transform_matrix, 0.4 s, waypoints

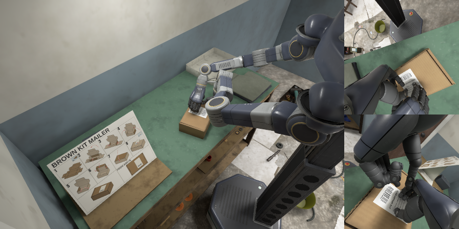R 482 -196 919, 1 0 -100, 5 100 0, 29, tips 15 25 125, 21 69 125, 4 68 125, -12 70 121, -28 72 109. L 439 -182 980, 73 -9 -68, 68 7 73, 3, tips 15 -34 124, 16 -60 125, 6 -44 74, -9 -40 66, -21 -39 59. Base. Camera 294 686 1840, 26 -62 -74, -93 -37 -1
right matrix: -0.998 0.055 0.009 0.482 0.055 0.998 -0.004 -0.196 -0.010 -0.003 -1.000 0.919; gripper: 0.029; thumb: 0.015 0.025 0.125; index: 0.021 0.069 0.125; middle: 0.004 0.068 0.125; ring: -0.012 0.070 0.121; little: -0.028 0.072 0.109
left matrix: 0.017 0.682 0.731 0.439 0.993 0.071 -0.089 -0.182 -0.113 0.728 -0.676 0.980; gripper: 0.003; thumb: 0.015 -0.034 0.124; index: 0.016 -0.060 0.125; middle: 0.006 -0.044 0.074; ring: -0.009 -0.040 0.066; little: -0.021 -0.039 0.059
base: 0.000 0.000 0.000

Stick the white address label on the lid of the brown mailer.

right matrix: -0.999 0.053 0.005 0.485 0.053 0.999 0.000 -0.198 -0.005 0.000 -1.000 0.925; gripper: 0.038; thumb: 0.016 0.020 0.125; index: 0.022 0.073 0.125; middle: 0.004 0.073 0.126; ring: -0.012 0.072 0.121; little: -0.028 0.075 0.109
left matrix: 0.029 0.685 0.728 0.402 0.993 0.062 -0.099 -0.182 -0.113 0.726 -0.678 0.965; gripper: 0.009; thumb: 0.015 -0.030 0.124; index: 0.016 -0.063 0.125; ring: -0.010 -0.041 0.065
